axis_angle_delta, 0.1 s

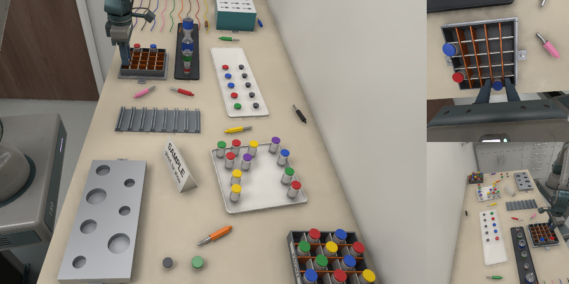R 359 409 46, -1 1 -100, -17 -99 -1, 30. Camera 403 -495 587, 20 66 -72, 97 -22 7

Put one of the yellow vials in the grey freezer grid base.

position: 0.0 0.0 1.1
